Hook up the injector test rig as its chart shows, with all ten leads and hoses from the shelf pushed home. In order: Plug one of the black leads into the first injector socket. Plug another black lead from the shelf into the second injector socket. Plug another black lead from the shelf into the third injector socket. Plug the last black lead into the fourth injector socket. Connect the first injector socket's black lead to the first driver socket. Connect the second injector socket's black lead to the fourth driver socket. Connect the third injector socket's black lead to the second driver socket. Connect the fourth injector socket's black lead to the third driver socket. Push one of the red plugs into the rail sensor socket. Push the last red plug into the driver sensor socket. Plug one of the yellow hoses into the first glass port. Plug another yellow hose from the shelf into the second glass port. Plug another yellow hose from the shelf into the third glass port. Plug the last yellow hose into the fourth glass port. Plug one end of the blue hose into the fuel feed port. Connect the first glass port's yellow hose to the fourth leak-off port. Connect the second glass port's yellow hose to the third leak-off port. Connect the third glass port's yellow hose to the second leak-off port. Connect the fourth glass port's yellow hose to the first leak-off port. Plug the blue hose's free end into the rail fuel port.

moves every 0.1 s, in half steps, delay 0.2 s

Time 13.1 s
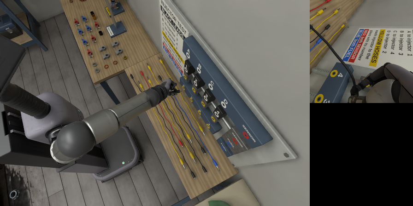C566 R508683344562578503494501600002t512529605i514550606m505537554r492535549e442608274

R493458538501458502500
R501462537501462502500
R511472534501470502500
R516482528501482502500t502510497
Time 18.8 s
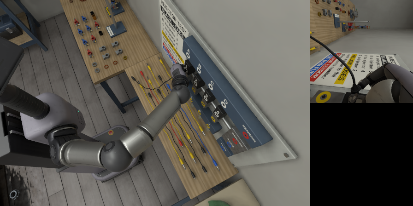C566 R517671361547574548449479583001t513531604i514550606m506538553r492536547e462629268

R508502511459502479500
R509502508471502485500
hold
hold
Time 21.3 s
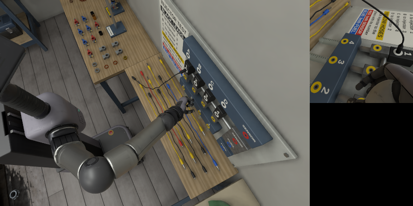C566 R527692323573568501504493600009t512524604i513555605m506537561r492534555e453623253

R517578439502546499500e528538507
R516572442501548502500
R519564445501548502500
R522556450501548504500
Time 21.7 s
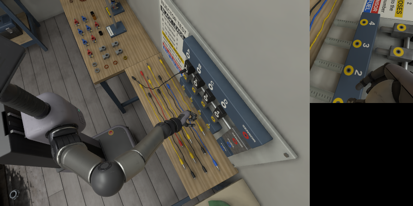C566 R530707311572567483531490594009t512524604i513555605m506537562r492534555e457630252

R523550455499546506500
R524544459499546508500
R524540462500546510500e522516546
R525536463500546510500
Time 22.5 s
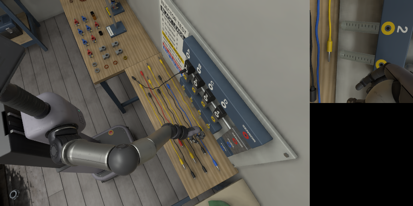C566 R538725294546572449578495563009t512524604i513555605m506537562r492534555e466637266

R517528472499522506500
R509516483
R502506493
hold
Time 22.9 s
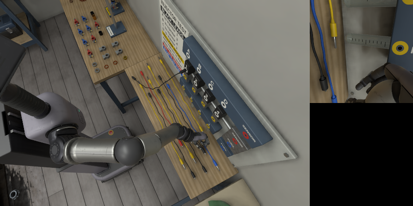C566 R542731287531574441589499546009t512524604i513555605m506537562r492534555e468641272

hold
R500510503t500502500i500497500
R500526507t501507498i501493498r500500499
R501552512t500502500i500498500r500499500
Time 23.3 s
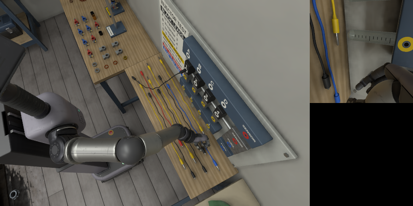C566 R543732286530574440590500544009t512524604i513555605m506537562r492534555e469642272

R502570513500498500500t501509498i501493498r500500499
R504576505t499498501i499502501r500500501
R506570495e510560507
R506552491e509552498
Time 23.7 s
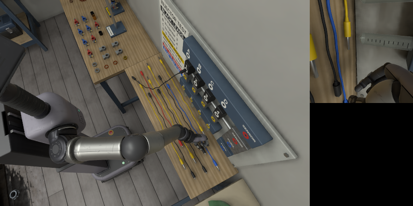C566 R543742288530574440589500545000t513530603i514549604m506537562r492534555e470648275

R503534490502500499500e505534496
R501516494t500499500
hold
hold
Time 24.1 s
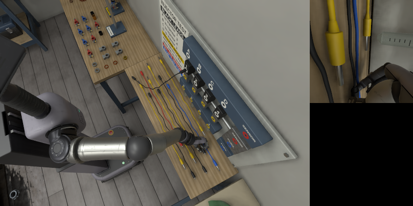C566 R545750286530574440589500545005t512526605i513552605m506537562r492534556e472657276

Rt501499500
hold
Rt501504500i500497500
Ri500496500
Rt501505500
Rt501504499r500500499
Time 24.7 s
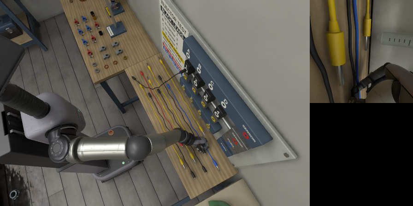C566 R545750286531574440589499545005t512526604i513552605m506537562r492534556e472658276

Rt502509497i502491497m500499499r500500498
Rt502515494i502486494m500500497r500500497
R498504497i503485494
R496496498t502515495i503484494m500500497r500500498
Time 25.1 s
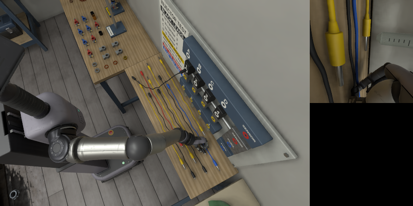C566 R545750286531574441589499545003t512528605i513551606m506537562r492534555e472658276

R494482499500498503500m500500497r500500498
R490460507500492503500r500500498
R488436517500484500500t502512496i502486495m500500497r500500498
R479420529500472500500t501508498i501491497r500500498
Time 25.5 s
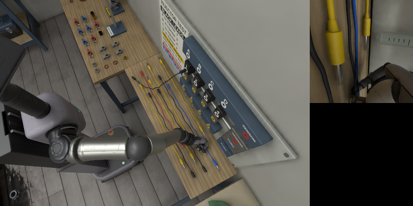C566 R544750286530574441589500545002t512529604i514550605m506537558r492534552e472657276

R472414536500464500500t501506498i500493498m500500498r500500498
R471414542500458500500m500500498r500501498e474432452
R470416543500456500500t501507498
R469416546500456500500t501508498i501492498
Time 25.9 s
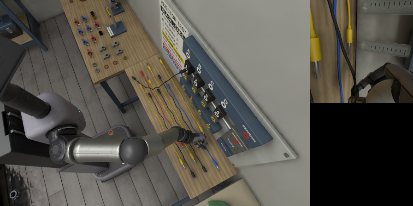C566 R542738290538575446582500557002t512528604i514550605m506537555r492534550e470646271

R468416547501456502500r500501499
R469418549501456502500t501507498
R469418551501456502500
R469420551500456500500
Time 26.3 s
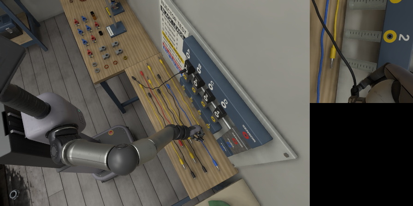C566 R538724298551575458564500577003t512528604i513550606m506537554r492535548e464635264

R468422554500456500500
R470422556498456501500
R468424557500456503500
R468422557500456503500
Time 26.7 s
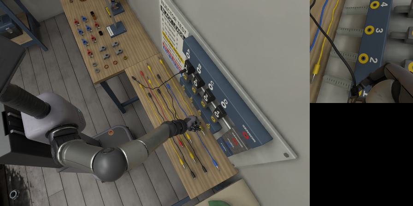C566 R533710308560575473541499591003t512528604i513550606m506537554r492536548e458626260

R468424557500456503500
R470424556500456503500
R468426554500454503500
R467428553500454503500
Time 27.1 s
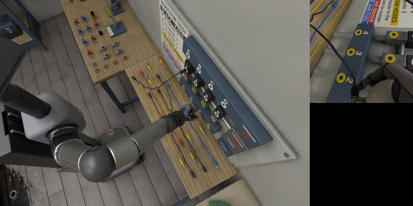C566 R528697318564576490516500599003t512528604i513550606m506537554r492536548e452619260

R465432549500456503500e483484501
R461434545500456503500e486486501
R461436542501456504500e490490503
R467440540501458504500
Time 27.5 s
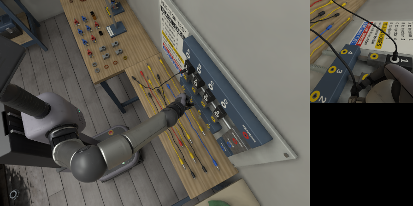C566 R522684328563577507488501599003t512528604i513550606m506537554r492536548e448615260

R477446540500462503500
R495460536500470503500
R507474532501480502500
R510486520
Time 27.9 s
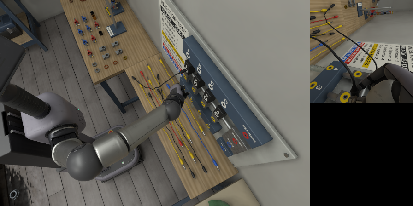C566 R516674335558578522464500593003t512528604i513550606m506537554r492536548e447614261

R504494509500496500500
hold
hold
R498498501
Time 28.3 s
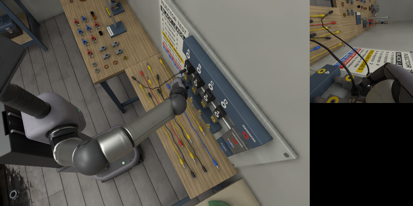C566 R518671339555579528456499590003t512528604i513550606m506537554r492536548e449615264

hold
hold
hold
R505500506
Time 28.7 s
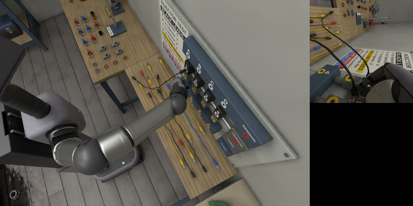C566 R518671339555579528455500589003t512528604i513550606m506537554r492536548e449615264

R511500512
R521500517
R525500519
R522500516
R516500511
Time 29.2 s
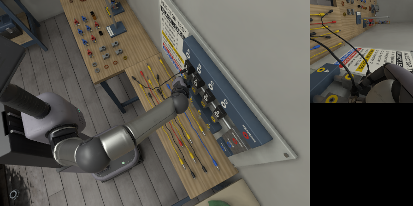C566 R520671341555579528455500589003t512528604i513550606m506537554r492536548e451616266

R510498507
R506498505501500502500
R504498502513500508500
R506500501527500512500t500509498i502491497
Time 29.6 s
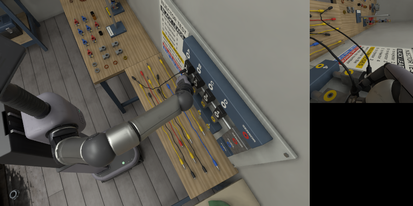C566 R523671343555579528455500589003t512528604i513550606m506537554r492536548e453618269

R506502498539500518500t500510497i502489496m500501500
R508500497542500519500t500512496i502488495m500501499r500501499
R506502498541500521500t500513496i502487495
R506502498540500520500t500515495i502485494
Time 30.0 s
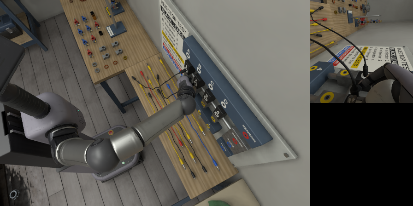C566 R524671343550578537456486589003t513528605i514550606m506537554r492536548e456622265

R504500499528500514500
hold
Rt500515495
hold
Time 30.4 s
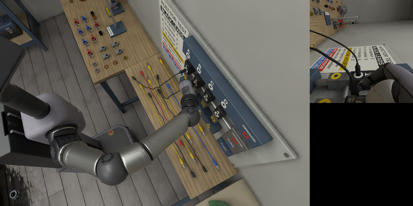C566 R524671343541573555459461582003t513529604i513549605m506538553r492536547e460631258

R502500503
Rt499516494i503484493
R504500505491502494500t501525489i505476488
R502500506479502489500t501528487i505473486
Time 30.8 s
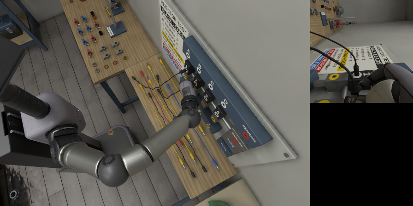C566 R524671343540572556459460582003t513528604i513549605m506538553r492536547e461632257

R503500508467500483500
R504500509460500480500
R506500511456500478500
R506500511456502478500
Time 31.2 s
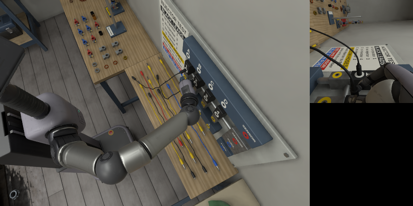C566 R524671343544575549457470585002t513529604i514549605m506538553r492536547e459628260

R508500511456502478500e472452569
R508500511459502479500e472458572
R510500510467500483500
hold
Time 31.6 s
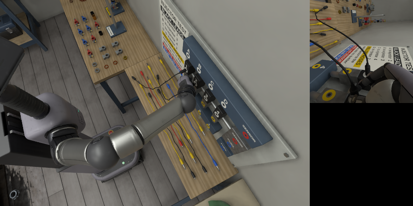C566 R524671343554579529455497589002t513529604i514549605m506538553r492536547e455620270

hold
hold
hold
hold
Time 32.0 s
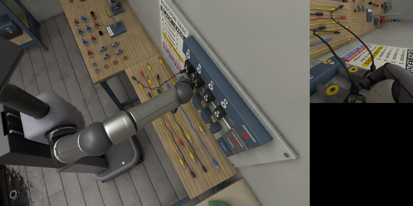C566 R525671343559578518455513589002t513529604i514549605m506538553r492536547e452616277

hold
hold
R511502504514502505500
R512500503527502512500
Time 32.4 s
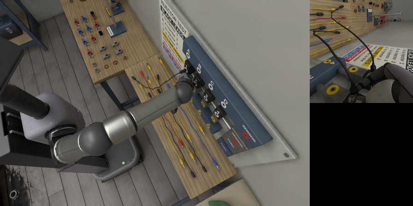C566 R525671343559578518455514588002t513529604i514549605m506538553r492536547e452616277

R513502500539500518500
R513502500543500520500
R514502502543500520500
R512502503543500520500
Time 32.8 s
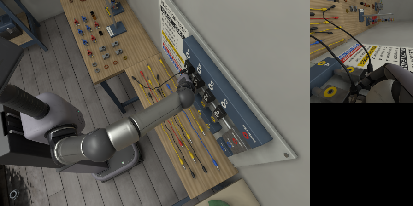C566 R525671343555579527455500589002t513529604i514549605m506538553r492536547e455619271

R512502503543500520500
R512504503539500518500
R512502506515500506500
R512500509488502494500
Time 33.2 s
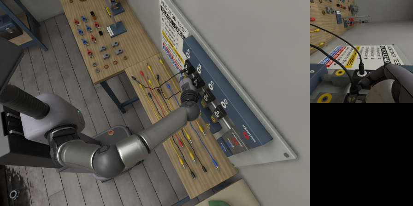C566 R525671343545576547457472586002t514529604i514549605m506538553r492536547e460628262

R510500513467502483500
R510500513459502479500
R511502512457502477500
R511502512459502479500
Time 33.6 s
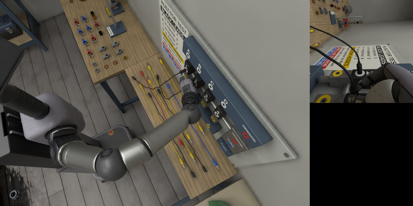C566 R525671343545576547457472586002t514529604i514549605m506538553r492536547e460628262

R511502512459502479500
R512502509463502481500
R513500508484500492500
R515502504511500504500
